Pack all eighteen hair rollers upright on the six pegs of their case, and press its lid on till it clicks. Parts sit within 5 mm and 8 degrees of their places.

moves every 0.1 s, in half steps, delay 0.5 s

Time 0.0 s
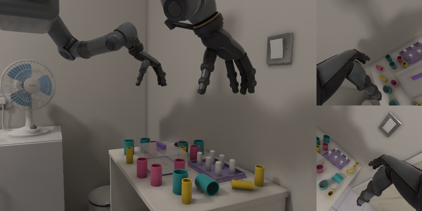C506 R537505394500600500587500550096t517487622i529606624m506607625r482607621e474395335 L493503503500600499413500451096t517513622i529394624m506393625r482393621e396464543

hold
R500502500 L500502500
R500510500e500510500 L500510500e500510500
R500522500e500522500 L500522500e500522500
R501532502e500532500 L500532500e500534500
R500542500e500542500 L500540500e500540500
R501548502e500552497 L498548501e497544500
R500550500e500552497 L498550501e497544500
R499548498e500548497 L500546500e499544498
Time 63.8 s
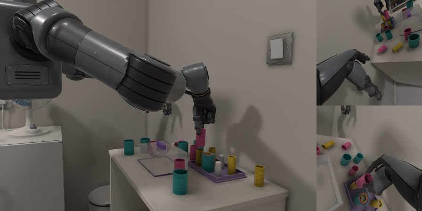C506 R539545468499600500552500586018t517521623i525566625m506545563r486543556e495502363 L500542572500600500414500551096t517513622i529394623m506393625r482393621e397489557

R500506503497500500500
R501514504
R501518504499500498500
R500518500
R499520498
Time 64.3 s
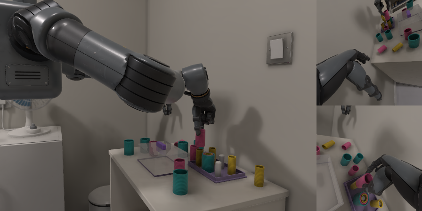C506 R539545468500600501552500586018t517521623i525566625m506545563r486543556e495502362 L500542572500600500414500551096t517513622i529394623m506393625r482393621e397489557

R500522500
R500534500
R500544500
R500548500
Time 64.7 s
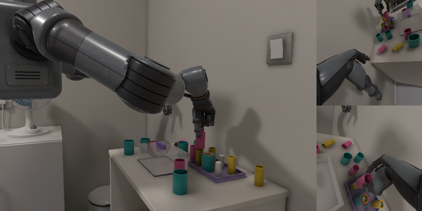C506 R539548469500600499552500586018t517521623i525566625m506545563r486543556e495504364 L500542572500600500414500551096t517513622i529394623m506393625r482393621e397489557

R497542500
R499530498
R500518500
R500508500
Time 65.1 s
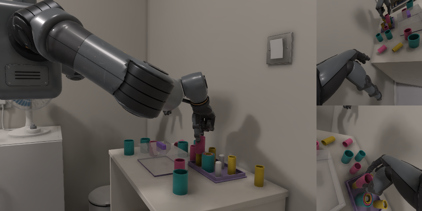C506 R539555469500600499552500586018t517521623i525566625m506545563r486543556e493507364 L500542572500600500414500551096t517513622i529394623m506393625r482393621e397489557

hold
R500500500
hold
Rt501508499i500493499
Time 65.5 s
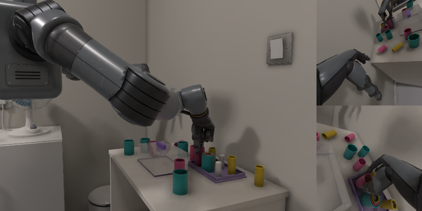C506 R539563469500600499552500585018t517521623i525566625m506545563r486543556e492510365 L500542572500600500414500551096t517513622i529394623m506393625r482393621e397489557

Rt500503500i500498500
R500500500t500499500i500501500
Rt500498500
Rt500498500i500501500
R500498500t500498500i500502500
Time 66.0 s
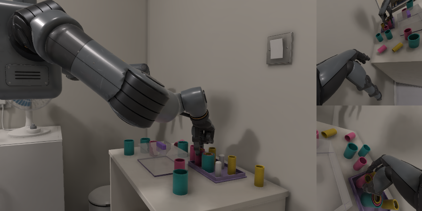C506 R539564469501600499552500585018t517521623i525566625m506545563r486543556e492510365 L500542572500600500414500551096t517513622i529394623m506393625r482393621e397489557

R500494500t501495500i501507500m500500502r500499502
R499484498t500490500i501513500m500499505r500499505
R496474501t500489500i501514500m500500506r500499505
R482466516t500493500i501510500m500500506r500499505
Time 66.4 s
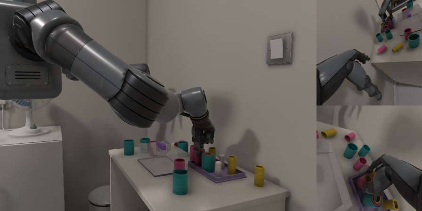C506 R539564469501600499552500585021t517519623i525568625m506545563r486543556e492510365 L500542572500600500414500551096t517513622i529394623m506393625r482393621e397489557

R464464532t500498500m500500506r500499505e510494513
R444474549m500499505r500499505
R431486558500498500500
R425494563
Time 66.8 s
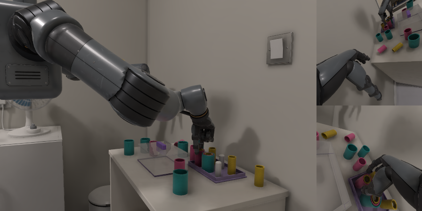C506 R539561469501600500552500586036t517510624i527580625m506544568r487542560e492509365 L500542572500600500414500551096t517513622i529394623m506393625r482393621e397489557

R427494562
R425496563501498502500
R427496562
R427496562
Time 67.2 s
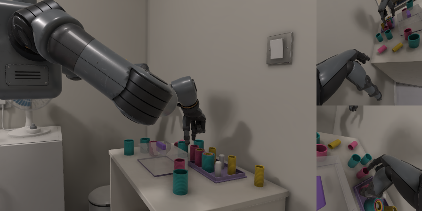C506 R528555478501600499551500586040t517508624i527585625m506544574r487540566e493510370 L500542572500600500414500551096t517513622i529394623m506393625r482393621e397489557

R427496562e497514560
R425498560500498500500
R427500559
R432508556
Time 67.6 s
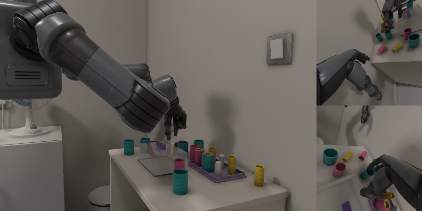C506 R512554492500600500551500586040t517508624i527585625m506544574r487540567e492516381 L500542572500600500414500551096t517513622i529394623m506393625r482393621e397489557

R443518547
R464524529501498502500
R485524514
R497514502
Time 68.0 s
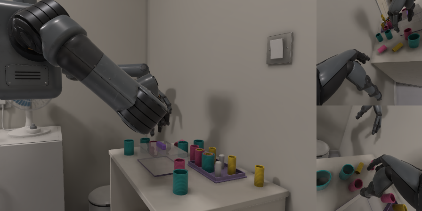C506 R495554505500600500550500587040t517508624i527585625m506544574r487540567e490520395 L500542572500600500414500551096t517513622i529394623m506393625r482393621e397489557

R499504498
hold
hold
hold
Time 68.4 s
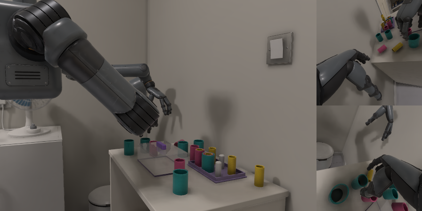C506 R487558513500600500549500587040t517508624i527585625m506544574r487540567e487522402 L500542572500600500414500551096t517513622i529394623m506393625r482393621e397489557

R500514500t500504500i500495500
R502528499
R500528500t500504500i500495500
R501520502t500503500i500495500
R500514500i500495500
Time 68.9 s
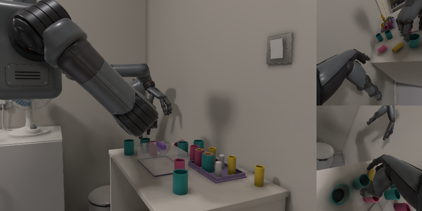C506 R487559512499600500549500587040t517508624i527585625m506544574r487540567e487522402 L500542572500600500414500551096t517513622i529394623m506393625r482393621e397489557

R500508500t500503500i500495500
Rt500504500i500494500
Rt500504500i500494500
R499498498t500504500i500494500
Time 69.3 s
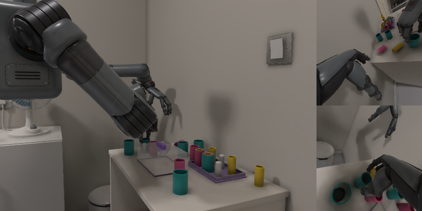C506 R487564513499600500549500587033t517512624i526579625m506544574r487540567e485524401 L500542572500600500414500551096t517513622i529394623m506393625r482393621e397489557

R499494498t500502500i500497499
R500484500t500506499i499494498m500500499r500500499
R500470500t501511499i499491498m500500497r500500497
R505448496500502500500i499491498e517484502
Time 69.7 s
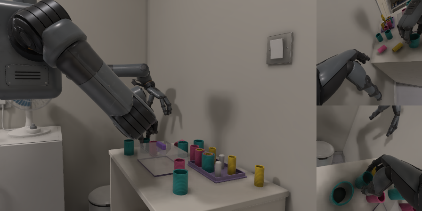C506 R487565513499600500549500587026t517515624i526573625m506544574r487540567e485524401 L500542572500600500414500551096t517513622i529394623m506393625r482393621e397489557

R511428492500504500500t501512499i499489498m500500497r500500497e521478502
R523418481500504500500m500500497r500500497e524476495
R536420468500504500500t502511498m500500497r500500497e524476482
R552434456500506500500m500500497r500500497e523476468
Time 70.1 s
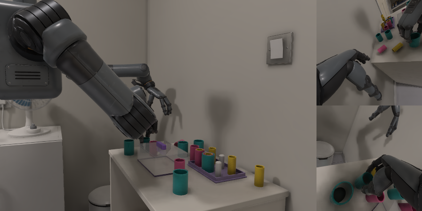C506 R487563513499600500549500587025t516516624i526570625m506544574r487540566e486523401 L500542572500600500414500551096t517513622i529394623m506393625r482393621e397489557

R562450446
R569468439498504501500m500500497r500501497
R574482435498506501500
R577492436500506500500m500500497r500501498
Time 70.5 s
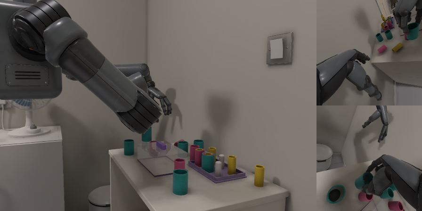C506 R491547509500600501551500586024t516517624i526570625m506544570r487540562e491519399 L500542572500600500414500551096t517513622i529394623m506393625r482393621e397489557

R575498437499504498500
R574500435499504498500
R575504434500506500500m500501499r500501499
R575506434500506500500
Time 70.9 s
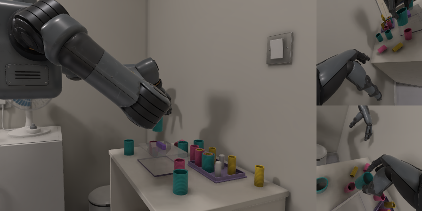C506 R505538497499600500555500584024t516517623i526570625m506544566r487541558e494514388 L500542572500600500414500551096t517513622i529394623m506393625r482393621e397489557

R574508435500504500500
R567520443500504500500e496482458
R554530452499504498500
R533532471
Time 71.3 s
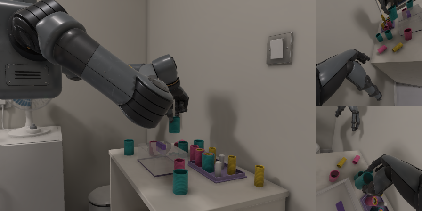C506 R521537483500600500558500582024t516517623i526570625m506544564r487542557e494511375 L500542572500600500414500551096t517513622i529394623m506393625r482393621e397489557

R512528489500502500500
R502516499
R498504501
hold
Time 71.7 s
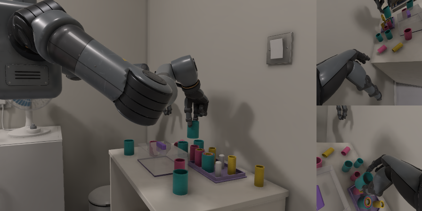C506 R536541470499600500560500580024t516517623i526570625m506545563r486543556e493508366 L500542572500600500414500551096t517513622i529394623m506393625r482393621e397489557

hold
R500500500
Rt503511499
hold
